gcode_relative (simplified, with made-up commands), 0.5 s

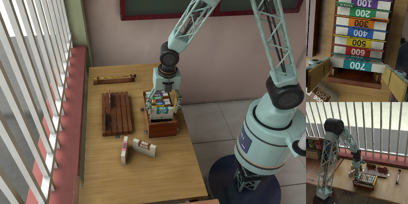R 587 -104 153, 4 0 -100, -100 1 -4, 120. Base. Camera 798 876 1156, -12 -71 -69, -99 14 2

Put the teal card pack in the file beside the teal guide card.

G91 G1 X4.1 Y-0.3 Z-29.1 A-0.2 B2.2 C0.0 S117.9
